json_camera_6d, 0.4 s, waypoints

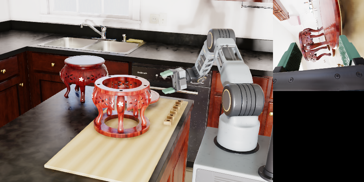R 137 -39 1625, -93 25 -26, 14 91 39, 78. Base. Camera 1519, 2 -94 -33
{"arm": {"position": [0.137, -0.039, 1.625], "rotation": [-0.339, -0.327, 0.882, 0.138, 0.910, 0.391], "gripper": 0.078}, "base": [0.000, 0.000, 0.000]}

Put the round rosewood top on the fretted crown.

{"arm": {"position": [0.098, -0.007, 1.622], "rotation": [-0.338, -0.326, 0.883, 0.138, 0.910, 0.390], "gripper": 0.078}, "base": [0.000, 0.000, 0.001]}
